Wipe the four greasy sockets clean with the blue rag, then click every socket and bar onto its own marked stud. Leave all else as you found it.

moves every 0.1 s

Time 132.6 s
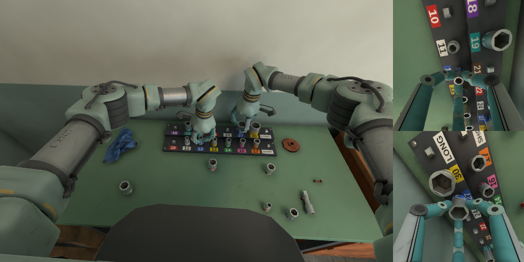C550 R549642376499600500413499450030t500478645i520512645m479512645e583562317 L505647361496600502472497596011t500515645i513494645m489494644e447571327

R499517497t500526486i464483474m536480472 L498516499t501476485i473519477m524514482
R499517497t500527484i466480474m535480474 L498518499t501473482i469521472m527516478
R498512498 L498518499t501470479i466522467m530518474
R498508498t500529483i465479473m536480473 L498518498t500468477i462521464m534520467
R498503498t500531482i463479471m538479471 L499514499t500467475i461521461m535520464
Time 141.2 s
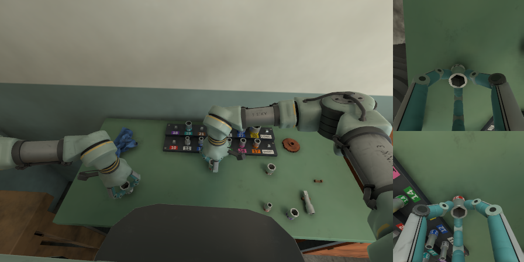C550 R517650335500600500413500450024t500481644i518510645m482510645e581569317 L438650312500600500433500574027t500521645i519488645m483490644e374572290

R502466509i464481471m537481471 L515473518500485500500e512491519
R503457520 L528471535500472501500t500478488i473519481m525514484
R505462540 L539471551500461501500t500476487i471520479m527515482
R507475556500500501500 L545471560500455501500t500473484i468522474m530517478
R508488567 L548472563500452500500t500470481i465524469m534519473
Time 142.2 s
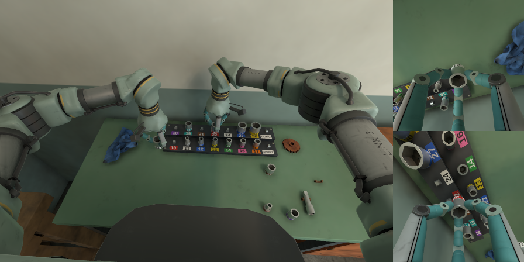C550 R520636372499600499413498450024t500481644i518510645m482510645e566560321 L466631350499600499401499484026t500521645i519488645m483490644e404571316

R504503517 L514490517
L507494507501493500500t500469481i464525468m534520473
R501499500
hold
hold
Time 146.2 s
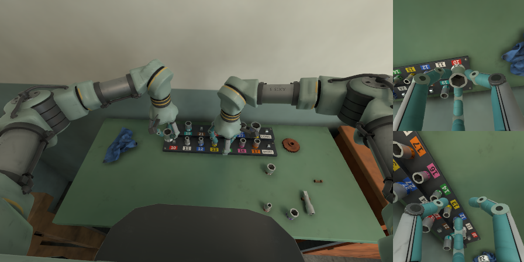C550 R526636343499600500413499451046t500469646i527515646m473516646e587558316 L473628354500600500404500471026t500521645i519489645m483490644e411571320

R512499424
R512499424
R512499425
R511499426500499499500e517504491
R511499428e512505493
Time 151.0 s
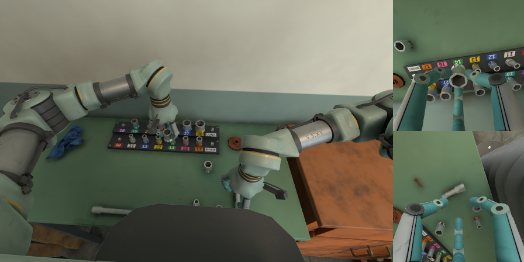C550 R533636300500600500413500451046t500469646i527515646m473516646e600562309 L473629354500600500404500471026t500522645i520489645m483490644e411571320

L501490509
L502497526
L504510543499500501500
L505521557
L506525560499501501500
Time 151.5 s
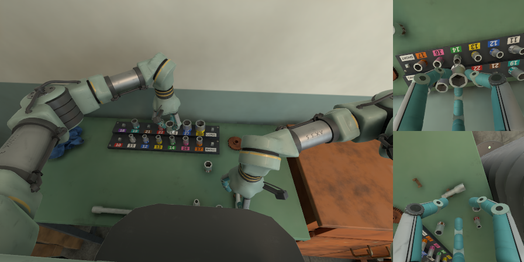C550 R533636300500600500413500451046t500469646i527515646m473516646e600562309 L475632371500600498404499471026t500522645i520489645m483490644e423570324

L505523547
L503519531500501501500
L501512514
hold
hold
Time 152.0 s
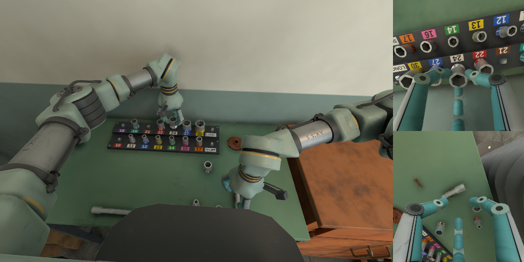C550 R533636299500600500413500451046t500469646i527515646m473516646e600562309 L475638379499600498404498472026t500522645i520489645m483490644e431572325

hold
hold
L500498499
L500500500501499500500
L500504500501498500500
L499509500501497500500
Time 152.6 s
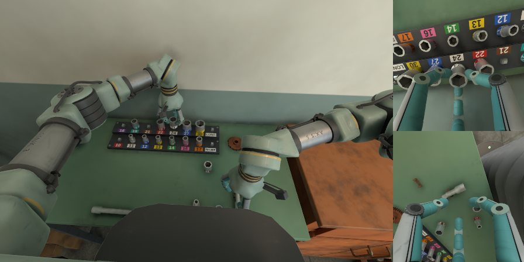C550 R533636299500600500413500451046t500469646i527515646m473516646e600562309 L475639380499600499404498470026t500522645i520489645m483490644e431572325

L499513500
L499514500
L500515499t501468479i463527463m529519478
L500515498
L500517498t501467479i463527463m531519477
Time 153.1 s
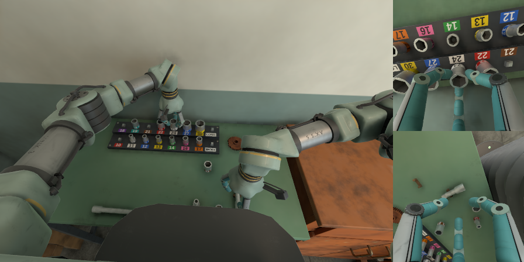C550 R533636300500600501413500450046t500469646i527515646m473516646e600562310 L475643381499600499405499469026t500523645i519490644m482492644e433575326

L499517498t501463475i462527460m534520473
L499515499500500500500t500463476i460523464m540521463
L499511499
L499506499
L499501499
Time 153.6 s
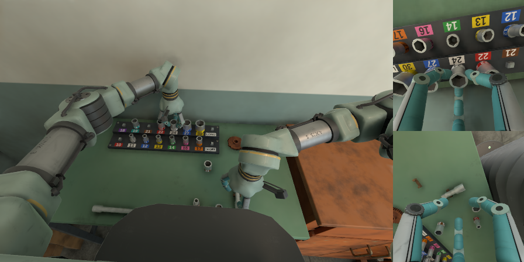C550 R533636301500600500413500450046t500469646i527515646m473516646e600562311 L475644381499600499405499469026t500522644i519489644m483491643e434576326

L499497499
L499495499
hold
Li459524462
hold
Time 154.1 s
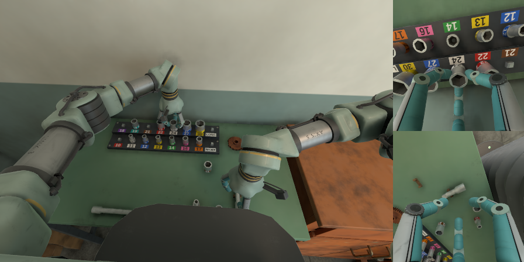C550 R533636300500600500413500451046t500469646i527515646m473516646e600562309 L475644380499600499405498469026t500522644i519489644m483491643e433575325

hold
hold
R506499499 L499497499t500471483i466520474m532518475
R515499500 Lt500490496i487508494m512507494
R531499501 L499496499t500501500i500500501m500500501
R544499503 L499493499t500502500i501499500m499499500
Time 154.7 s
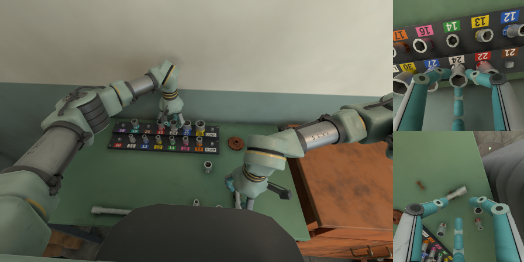C550 R536636300500600500413500450046t500469646i527515646m473516646e604561307 L475643380499600499405499469029t500523645i520488645m482491644e433575325

R554498504 L500486499t500503500i502499500m498499500
R555498504 L500480498t500503500i501499499m498499499
R547498502e541487462 L503480494500502500500i501500499
R534499500 L507485487500504500500m496498500
R518499500 L516493474500509500500t500502501i503499501m495497502
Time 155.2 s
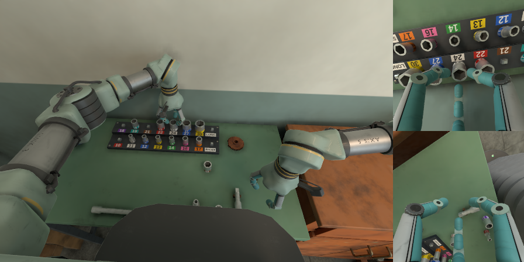C550 R556636302499600500413500451046t500469646i527515646m473516646e622557291 L476638379499600499405499470035t500527645i523487645m480489644e430572326

L526499462500514500500t500503501i503498501m494496502
R501498500 L534503451500518499500i503498502
L538505445500521499500t500502501m497498501
L540505442500521499500i502499501
L541506441500522499500
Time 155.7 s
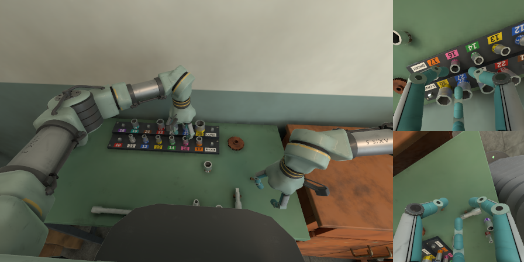C550 R558636302500600500413500450046t500469646i527515646m473516646e624556289 L489639361499600500400499493045t500530647i526485647m474485646e429574325

L541506442500522499500t500501500m499499500
R499499499 L541506442500522499500
L539505444500521500500
L536506447500519500500
L528507459500515500500
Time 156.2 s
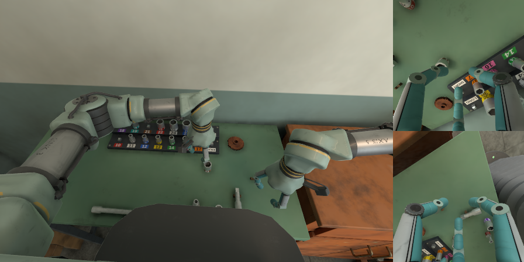C550 R558636302500600500413500451046t500469646i527515646m473516646e624556290 L507642337500600501403500525046t500531647i527485647m473484646e438579325

L519509472499510499500
L509506486
hold
L499500498500501500500
hold
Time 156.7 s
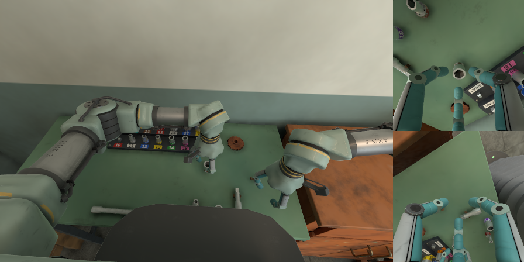C550 R558636302500600500413500451046t500469646i527515646m473516646e624556290 L510644332500600500405500531046t500531647i527485647m473484646e440580324

hold
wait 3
R498499499 L498499499
hold
hold
hold
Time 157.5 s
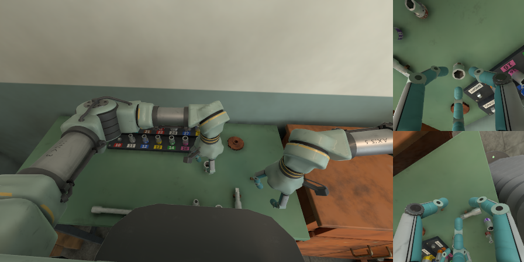C550 R558636302500600500413500451046t500469646i527515646m473516646e624556290 L510644332500600500405500532046t500531647i527485647m473484646e440580324

hold
L500507501500503500500
L501515503500506500500
L501520503500508500500
L501519501500509500500
L500513500500510500500
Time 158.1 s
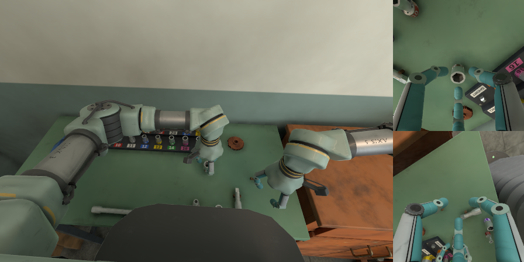C550 R558636302500600500413500451046t500469646i527515646m473516646e624556290 L510649333500600500408500539046t500531647i527485647m473484646e441583324

L499507499500509500500
hold
hold
hold
L499499499500501500500
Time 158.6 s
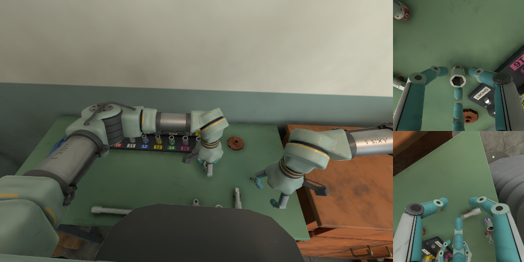C550 R558636302500600500413500450046t500469646i527515646m473516646e624556290 L510652333500600500411500546046t500531647i527485647m473484646e441583323

hold
hold
hold
L499498499t500492500i492504500m507504500
Lt500488500i490506500m510506500
Lt500489500m510506500
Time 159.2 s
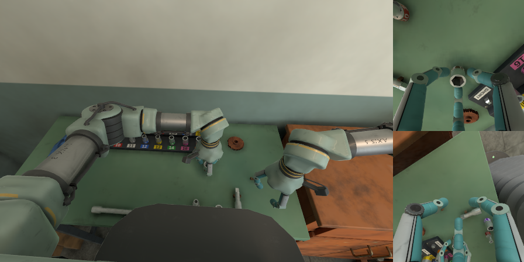C550 R558636302500600500413500451046t500469646i527515646m473516646e623556290 L511652333500600500412500547036t500525647i522487647m477487647e442583323

Lt500490496i487508494m513507495
Lt500480489i473515483m525514484
Lt500483491i476514485m522512486
Li478512487m520511488
Lt500482491i476514485m522513486
Li476514484
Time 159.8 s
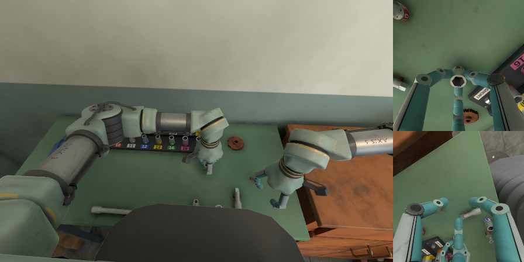C550 R558636302500600500413500451046t500469646i527515646m473516646e623556290 L510652333500600500411500547024t500520645i517490646m483490645e442583323

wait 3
Lt500481490i476514484m523513485
hold
hold
R491499498 L499490499
R482500497 L498480500i475515484m524514485
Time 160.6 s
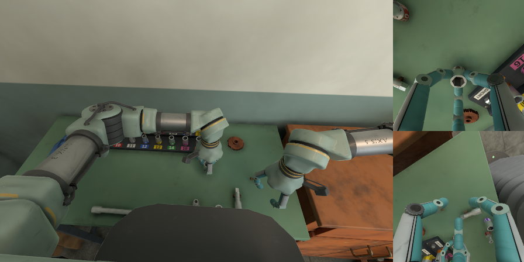C550 R557636302500600500413500451046t500469646i527515646m473516646e622557292 L510651333500600500412500547024t500520645i517490646m483490645e441582324

R466502496 L490466506
R452504495 L479458513
R439505495e444517546 L463465524500499500500t500479489i474516482m525515483
R433505494e435519546 L450477534t500477487i471517479m528516480
R430506494e431517543 L442490540500498500500t500474484i468519475m531518476
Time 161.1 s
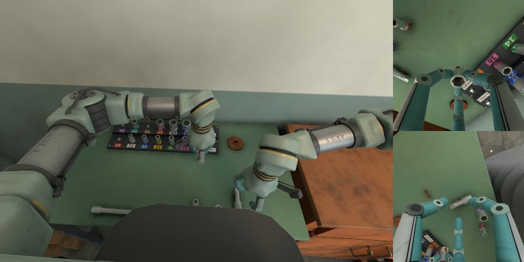C550 R539638301500600500413500450046t500469646i527515646m473516646e606562305 L501639340500600500411500546024t500520645i517490646m483490645e433574326

R431506493 L439495543t500473483i467520473m532519474
R431506493 L439497543501498500500i466520473
R432506493 L439497543t500472483i465521472m533520473
R434506493 L439497543t500472482i464521470m534521471
R438506493 L439497543501499500500
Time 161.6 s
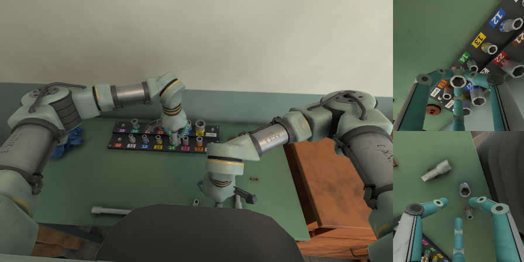C550 R512641298500600500413500450046t500469646i527515646m473516646e578569317 L478638357500600500410500544023t500519645i517490645m483490645e417570322

R452507494 L440497543
R468508496 L440497543501498501500
R485506498 L442496542
L445497539500498501500t500471482m535521471
L458500530
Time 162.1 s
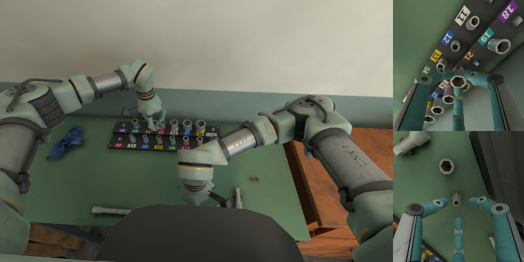C550 R499644297500600500413500451046t500469646i527515646m473516646e565573319 L454638375500600500409500543023t500519645i517490645m483490645e411566320

L471503520
R501499498 L485503510
hold
L499499500
hold
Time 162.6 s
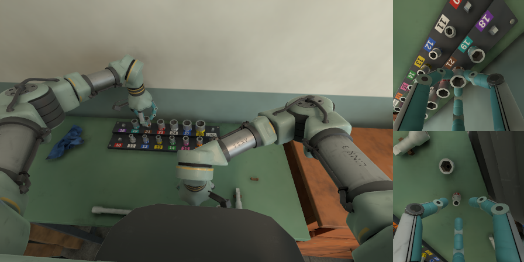C550 R499644297500600500413500451046t500469646i527515646m473516646e564573319 L446639381500600500409500542023t500519645i517490645m483490645e411567320

hold
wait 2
R502499500 L503498498t500472483m534522472
R503499500
hold
hold
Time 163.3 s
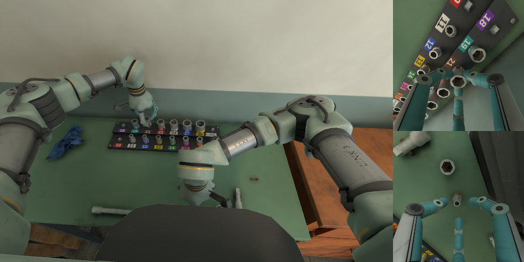C550 R500644297500600500413500451046t500469646i527515646m473516646e565573319 L447639381500600500409499542023t500519645i517490645m483490645e411567321

hold
hold
R502511500t500506500i494497500m505497500 L501502499
R503522501t500511500i490495500m510494500 L502507499499500500500
R503528501t500511500i490494500m510494500 L502512499
R502524500t500512500i490494500m510494500e502513496 L502514499
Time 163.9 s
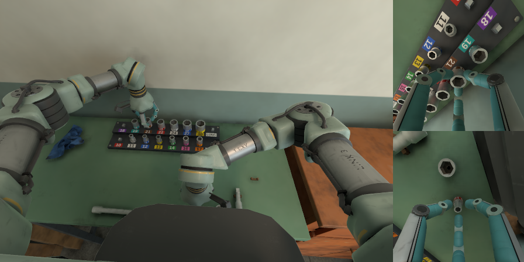C550 R500650298500600500413500451026t500479646i519511647m482511647e566577318 L447642381500600499409500542023t500519645i517490645m483490645e412568321

R501515500500500500500t500506500i494497500m505497500 L501515499
Rt500510495i486492493m514492493 L501515498
Rt500503500i497499500m503498500 L501517498
R501500500t500507497i491495495m509495495 L501518498500500500500m535522470
Rt500521489i476486483m525485482 L501518498t500470481i464521469m536521469
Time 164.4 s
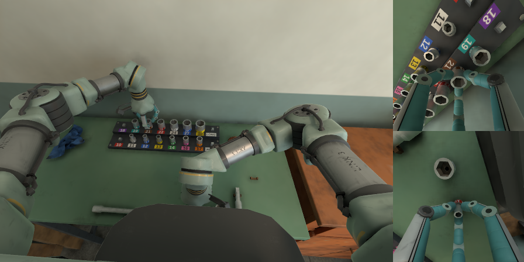C550 R500653299500600500413500450011t500486646i511507645m488507646e565579319 L447645383500600500409500542023t500519645i517491644m483491644e414570322

Rt500533475i462478461m538477460 L501515498
Rt500534474i461478459m539477458 L501508498t500468479i462522466m537521468
Rt500531476i462478460m539477459 L501503498t500467478i460523464m538522466
Rm539476458 L501499498t500467477i460523463m539522465
Ri461477458m540476456 L501496498
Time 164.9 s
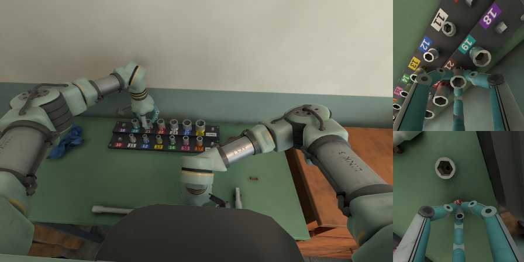C550 R500653299500600500413500450009t500489644i511507645m488508645e566579318 L447645382500600500409500542023t500519644i517491645m484490644e414570322

Rt500531476i460477457m540476455
L502496498
L502496498
hold
hold
R501493499 L502497498t500482491i477513486m523513486
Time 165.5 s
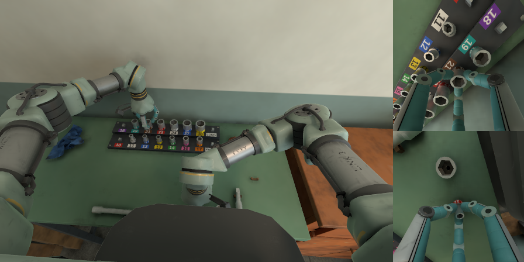C550 R500653298500600500413500450009t500489644i511507645m488508645e566578317 L447645381500600500409500542023t500519645i516491645m483490644e413570321

R504486501 Lt500499500i499500500m501500500
R516479509500499500500 L502496498t500501500i501499500m499499500
R531477519 L501493498t500502500i502499500m498499500
R545478529500498500500 L501487498t500503499i502499499m498499499
R552481534500498500500t500530477i460478456m541476454 L502480498t500508500i508495500m493496500
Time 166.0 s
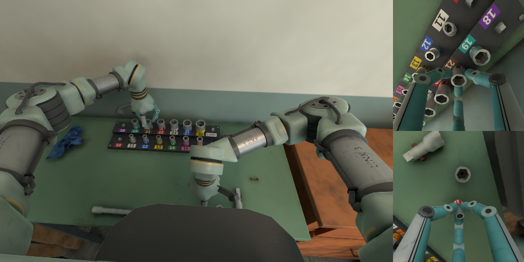C550 R508647303500600500414500450009t500489644i511507645m488508645e575572317 L447643381500600500409500542029t500523645i519489645m481489645e413569321

R555482536500497500500 L503476495t500511501i508495501m492495501
R555483537 L506478490t500508501i507495501
R555483537500498500500 L517484476t500504501i504497501m495497501
R555484537501498500500 L529491462
R555484537501497500500 L540496449
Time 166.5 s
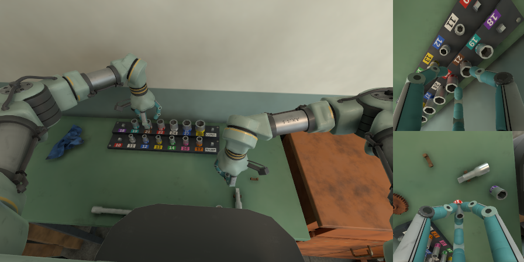C550 R529640318500600500415500447009t500489644i511507645m488508645e596562311 L451636376500600500409500542049t500533646i528484646m472484646e409565320

R556484537e540475479 L544498443i501500500
R556483537500497499500 L547499441
R556483537 L546499441
R555483537500498499500 L546499441
R554483537500498500500 L545499441
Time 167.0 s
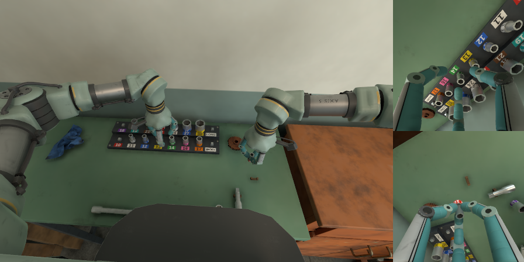C550 R554633335500600500417500444009t500489644i511507645m488508645e612552301 L471636351499600500409499542050t500533646i528484646m472484646e409568320

R553484536501497500500 L546499441
R550485534t500530478i459479455m541476453 L546499441
R541487528501498500500 L546499441
R530490520 L545499441
R516493510 L545499441
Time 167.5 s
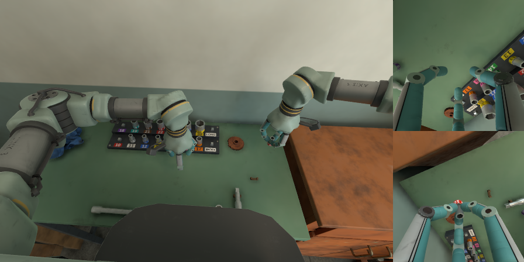C550 R570629347500600500419500441009t500489644i511507645m488508645e617549297 L487636330499600500409499542050t500533646i528484646m472484646e418572322

R507496504 L545499442
L545499442
Rt500529479 L545500441
L545499441
L544501442
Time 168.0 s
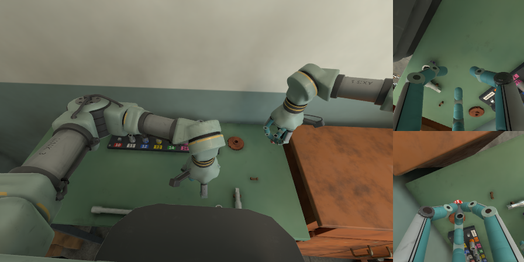C550 R572628348500600500419500441009t500489644i511507645m488508645e617548297 L506636307499600500409499542050t500533646i528484646m472484646e439578325

L539507448
L532515457501500499500
L520521472
L510521485
L502515495
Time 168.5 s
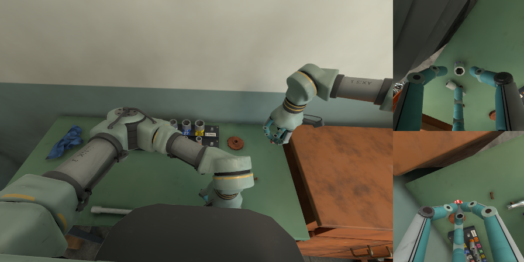C550 R572628348500600500419500441009t500489644i511507645m488508645e616548298 L518643291500600501409499542050t500533646i528484646m472484646e455587321

hold
hold
L499500499
hold
Rt500528480i459480455m542477452
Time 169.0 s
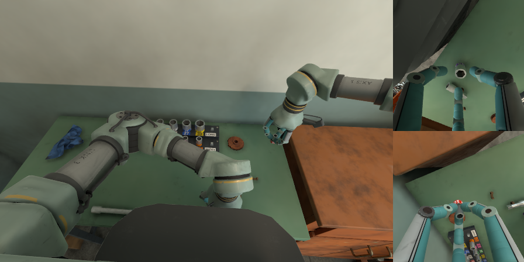C550 R572628348500600500419500441009t500489644i511507645m488508645e617548297 L518644291500600501409500542050t500533646i528484646m472484646e455587321

hold
hold
R497498499 L497499499
R496498499 L496499499
hold
hold
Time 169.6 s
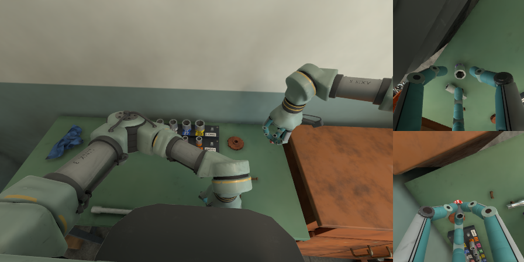C550 R571628348500600500419500441009t500489644i511507645m488508645e616548298 L517644291500600501409500542050t500533646i528484646m472484646e455587321

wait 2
Rt500528481i458480454m542477451 L500506502500496500500t500494500i495503500m504502500
L500513505499492500500t500488500i490506500m509506500
L500519505499489500500t500488500i490506500m509506500
L499518503499488500500t500489500i490506500m510506500
Rt500527482i459480455m542477453 L499513500500488500500t500495500i496502500m504502500
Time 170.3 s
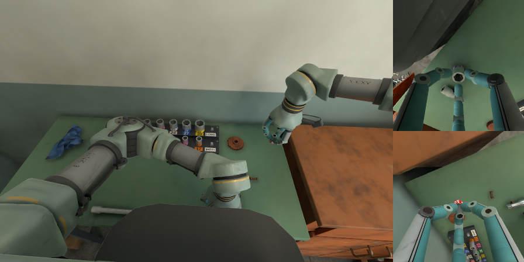C550 R571628348500600500419500441009t500490644i511507645m488508645e616548298 L518649292500600500406500533027t500520647i519489647m480489646e453591319

L499507500500488500500t500496500i496502500m504502500
L499503499500491500500t500494497i492504496m507504497
Rt500526482i459480456m541478454 Lt500485492i480512488m519511489
Lt500479488i474515482m525515483
Rt500525483i459481457m541478455 Lt500483492i478513487m521512487
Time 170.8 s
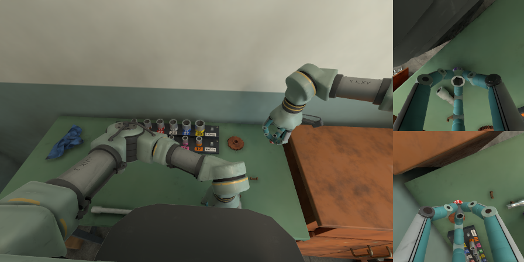C550 R571628348500600500419500441009t500490644i511507645m488508645e616548298 L518651293500600499402500522020t500517646i516491646m484490646e453594318

Rm541478454 Lt500484492i479512487
Lm521513487
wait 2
R492498499 L498491499
R482498499t500524484m541478453 L495484501
R465498500500499500500 L483479511500503500500
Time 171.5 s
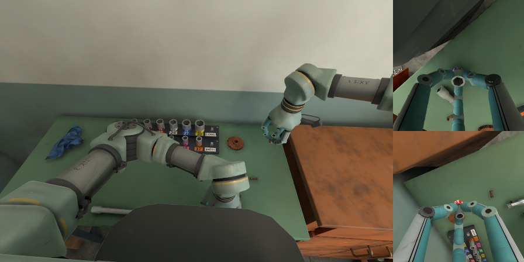C550 R568628348500600500419500442009t500489644i511507645m488508645e614549300 L517649293500600499402500522020t500517646i516491646m484490646e451592319

R450498501 L467479521500506500500
R437498503 L453482531500509500500
R431498503 L445484536500510500500t500483491i478513486m522514486
R429499503 L442486538500510500500t500480489i475514483m525515483
R429499502 L442487538501510500500t500478488i472516481m528517481
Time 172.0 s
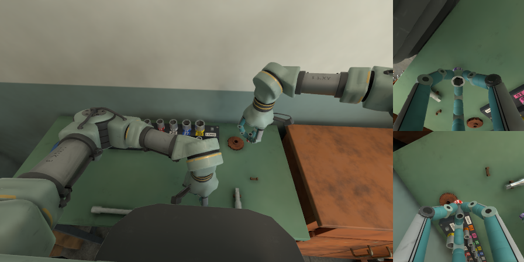C550 R547628350500600500419500441009t500489644i511507645m488508645e601550309 L501643304500600499405500532020t500517646i515491646m484491645e434584322

R430499502 L443487538501510500500t500477486i471517479m529517479
R430498502e442504525 L443488538501510500500
R430498502e438502523 L443487538500511500500t500477487i472516480
R430498502 L443488538500511500500
R430499502t499524485i459481456m542478452 L443487538500511500500
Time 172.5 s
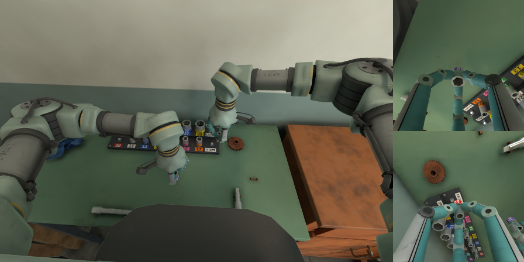C550 R519629351500600500419500441009t500489644i511507645m488508645e579551319 L478639320500600500411500546019t500516645i515491645m484490645e409574318

R431499502 L443488538500510500500
R433499502 L443487539501510500500
R437499502t499523485m541478454 L444487538501510500500
R449498501 L444487538501510500500
R463498500 L444487538501511501500
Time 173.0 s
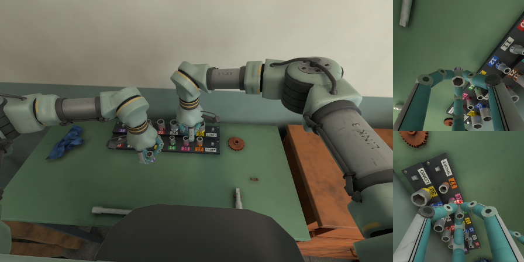C550 R493629353500600500419500441009t500489644i511507645m488508645e555553322 L456635336500600500418500558019t500516645i515491645m484490645e391565309

R480498499 L444487538500511501500
Rt499523486i459481457m541478453 L445487538500511501500
L446487537500510500500
L449488535501510500500
L458490528501508500500
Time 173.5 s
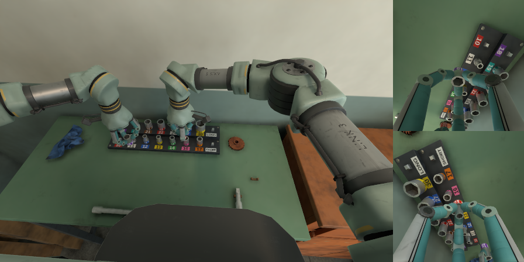C550 R488629353500600500419500441009t500489644i511507645m488508645e550554322 L433630352500600500428500569019t500516645i515491645m484490645e383559303

Rt499522487i459482458m541479455 L469492520501506501500
L483494511
Rt499522487
Rt499522487
Rt499521487m541479456 L501498499500500500500
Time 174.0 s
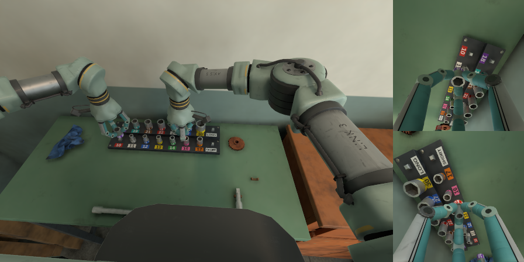C550 R488629353500600500419500441009t500489644i511507645m488508646e550554322 L425628357500600500431499573019t500516645i515491645m484490645e382557302

Rt499521487i460482459
Lm528518479
hold
hold
Rt499520488 L502498498
R503498498 L503498498
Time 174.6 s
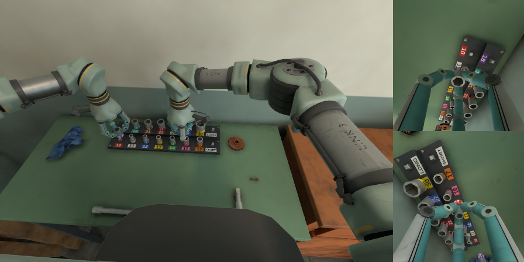C550 R488629353500600500419500441009t500489644i511507645m488508646e550554322 L425629357500600500431500573019t500516645i515491645m484491645e382557302

R504498498499500500500 L504498498
hold
hold
R501499499
hold
